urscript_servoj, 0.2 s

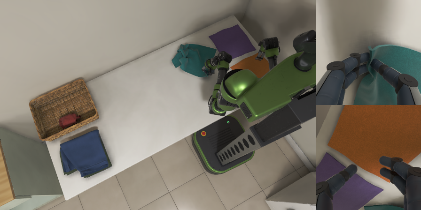R joints 13 -13 132 -20 -84 -153, 394 -332 141, 0 0 -100, -71 70 1, 39, tips 0 -28 145, 12 27 147, -12 27 147. L joints -36 6 95 -40 -98 -98, 465 30 45, 0 0 -100, 60 80 0, 0, tips 0 12 145, 12 -4 146, -12 -5 147. Torso joints 664. Base. Camera -170 678 1560, 34 -12 -93, -41 -91 -3
servoj([0.2291, -0.2271, 2.3047, -0.3426, -1.4669, -2.6633]) # right
rq_move(177) # right
set_thumb([0.000, -0.028, 0.145]) # right
set_index([0.012, 0.027, 0.147]) # right
set_middle([-0.012, 0.027, 0.147]) # right
servoj([-0.6270, 0.1058, 1.6658, -0.7052, -1.7093, -1.7146]) # left
rq_move(255) # left
set_thumb([0.000, 0.012, 0.145]) # left
set_index([0.012, -0.004, 0.146]) # left
set_middle([-0.012, -0.005, 0.147]) # left
set_torso([0.664])
set_base([0.000, 0.000, 0.0000])

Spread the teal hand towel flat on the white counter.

rq_move(176) # right
set_thumb([0.000, -0.029, 0.145]) # right
set_middle([-0.012, 0.028, 0.147]) # right
servoj([-0.6267, 0.0043, 1.7826, -0.6948, -1.6614, -1.7979]) # left
set_thumb([0.000, -0.020, 0.125]) # left
set_index([0.012, 0.021, 0.131]) # left
set_middle([-0.012, 0.020, 0.131]) # left
